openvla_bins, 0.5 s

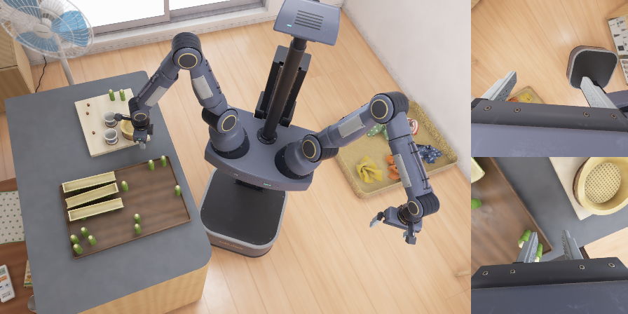R -378 -65 1605, -12 50 86, 4 -86 50, 40. L 538 253 1362, -12 49 86, -95 -30 4, 110. Camera 1509, 12 -50 -86

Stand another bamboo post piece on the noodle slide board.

149 177 118 129 126 126 93 128 128 128 128 128 128 255
